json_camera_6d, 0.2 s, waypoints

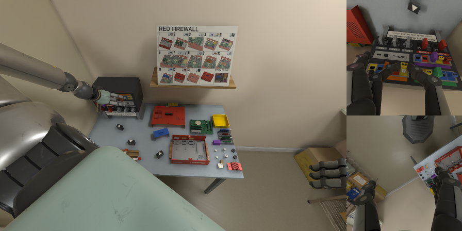R 410 176 279, 0 65 76, -83 -43 36, 126, tips 0 -75 145, 23 74 147, 0 74 147, -23 74 147. L -379 -87 784, 7 10 99, -100 -1 7, 10, tips 0 14 145, 23 -78 145, 0 -14 146, -23 -78 145. Base. Camera 1656, 0 -64 -76
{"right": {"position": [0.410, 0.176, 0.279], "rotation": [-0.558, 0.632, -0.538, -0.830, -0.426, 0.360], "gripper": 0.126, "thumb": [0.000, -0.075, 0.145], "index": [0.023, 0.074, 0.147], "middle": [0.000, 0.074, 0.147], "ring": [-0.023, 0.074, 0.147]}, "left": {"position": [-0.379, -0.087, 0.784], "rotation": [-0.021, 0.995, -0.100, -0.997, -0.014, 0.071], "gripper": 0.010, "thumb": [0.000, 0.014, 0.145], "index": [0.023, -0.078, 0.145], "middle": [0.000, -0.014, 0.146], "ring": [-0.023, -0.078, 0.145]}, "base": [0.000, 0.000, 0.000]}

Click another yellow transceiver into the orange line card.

{"right": {"position": [0.410, 0.176, 0.279], "rotation": [-0.558, 0.634, -0.536, -0.830, -0.426, 0.360], "gripper": 0.126, "thumb": [0.000, -0.075, 0.145], "index": [0.023, 0.074, 0.147], "middle": [0.000, 0.074, 0.147], "ring": [-0.023, 0.074, 0.147]}, "left": {"position": [-0.380, -0.090, 0.787], "rotation": [-0.026, 0.995, -0.093, -0.998, -0.020, 0.065], "gripper": 0.000, "thumb": [0.000, 0.004, 0.140], "index": [0.023, -0.078, 0.145], "middle": [0.000, 0.002, 0.139], "ring": [-0.023, -0.078, 0.146]}, "base": [0.000, 0.000, 0.000]}
